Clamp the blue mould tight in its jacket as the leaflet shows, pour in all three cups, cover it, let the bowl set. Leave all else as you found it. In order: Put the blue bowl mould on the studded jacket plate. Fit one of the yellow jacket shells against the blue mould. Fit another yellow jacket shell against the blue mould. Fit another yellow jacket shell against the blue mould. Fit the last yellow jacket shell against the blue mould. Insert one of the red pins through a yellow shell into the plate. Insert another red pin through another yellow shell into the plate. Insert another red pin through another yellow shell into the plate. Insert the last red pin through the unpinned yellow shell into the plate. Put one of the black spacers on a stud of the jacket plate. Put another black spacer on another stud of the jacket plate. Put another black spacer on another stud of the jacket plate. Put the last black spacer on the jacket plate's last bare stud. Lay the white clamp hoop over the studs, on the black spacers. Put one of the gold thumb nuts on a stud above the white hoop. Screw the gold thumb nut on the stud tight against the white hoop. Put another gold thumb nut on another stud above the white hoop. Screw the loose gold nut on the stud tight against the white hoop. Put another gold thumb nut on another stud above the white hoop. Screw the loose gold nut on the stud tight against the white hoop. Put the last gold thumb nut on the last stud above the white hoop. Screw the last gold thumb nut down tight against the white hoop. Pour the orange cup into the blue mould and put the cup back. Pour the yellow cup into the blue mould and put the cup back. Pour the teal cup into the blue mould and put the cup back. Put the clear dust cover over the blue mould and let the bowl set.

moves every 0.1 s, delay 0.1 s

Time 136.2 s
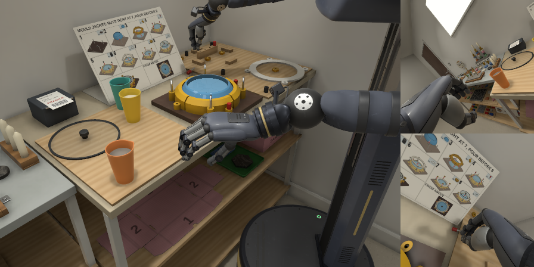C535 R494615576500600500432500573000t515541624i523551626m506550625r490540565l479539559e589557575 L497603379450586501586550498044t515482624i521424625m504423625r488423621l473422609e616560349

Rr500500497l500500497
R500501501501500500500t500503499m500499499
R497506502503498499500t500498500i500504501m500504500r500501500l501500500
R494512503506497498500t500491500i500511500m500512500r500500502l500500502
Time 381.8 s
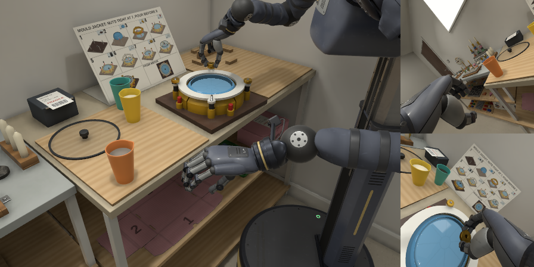C535 R507613525500600500413500550021t515526624i523562625m506564625r490543556l478542551e583581570 L498622378450587501587550499044t515482624i521424625m504423625r488423621l473422609e617579349

R501500448500480500500
R500500448499481500500e479511479
R500501449499482500500i499496499e478510479
R501503456500483500500
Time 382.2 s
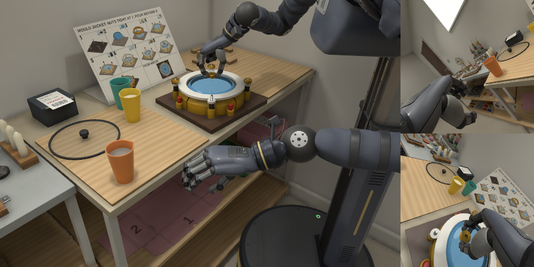C535 R507613499500600500402500519022t515526624i524561625m506564625r490543556l478542551e574588561 L498622378450587501587550499044t515482624i521424625m504423625r488423621l473422609e617578349

R501507466500486500500t500511498i499495499m500494498
R500513480499492500500t500512497i499494498
R500516491t500509498i499496499m500495498
R501511498
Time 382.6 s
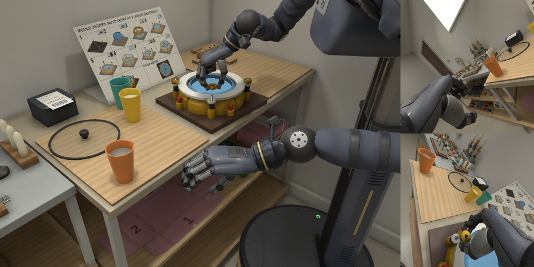C535 R507617486500600500400500502022t514526624i524561625m507564625r490543556l478542551e569591554 L498622377450587501587550499044t515482624i521424625m504423625r488423621l473422609e617579349

R501504500
R500501500
hold
hold
hold
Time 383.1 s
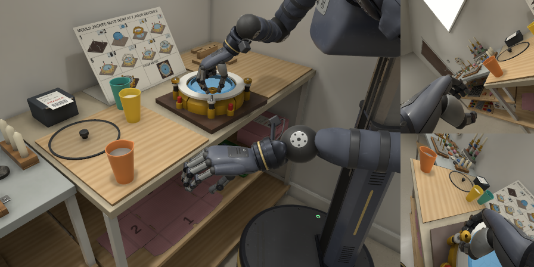C535 R507619486500600500400500502022t514526624i524562625m507564625r490543556l478542551e570592554 L498622378450587501587550499044t515482624i521424625m504423625r488423621l473422609e617579349

hold
R499502500
R498505499
R499507499
R500506500
R500505501
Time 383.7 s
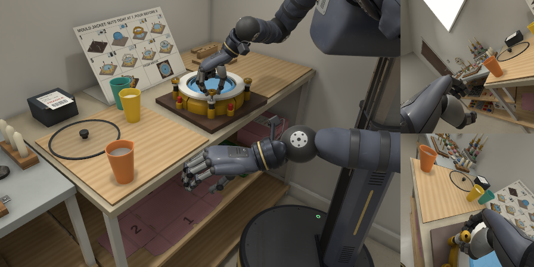C535 R506621485500600500400500502022t514526624i524562625m507564625r490543556l478542551e571592553 L498622378450587501587550499044t515482624i521424625m504423625r488423621l473422609e617579349

R500505500
hold
hold
hold
